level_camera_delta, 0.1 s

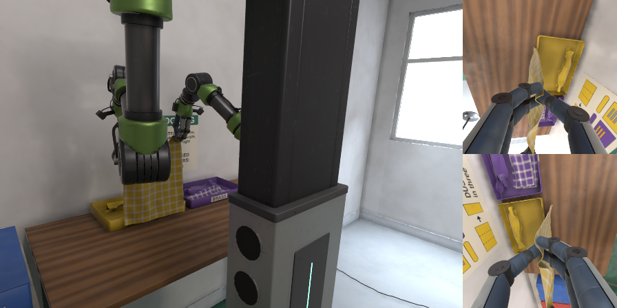R -203 166 1072, -19 98 6, 62 17 -77, 0, tips 0 -4 145, 12 3 147, -12 4 148. L -352 168 938, 2 97 25, -68 -17 71, 0, tips 0 3 146, 12 -4 147, -12 -4 147. Base. Camera 1344, 1 21 98, 100 -4 0

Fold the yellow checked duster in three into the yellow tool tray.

Rt500525485i500481490m500477487 Lt500475484i500521489m500521489 B500500500
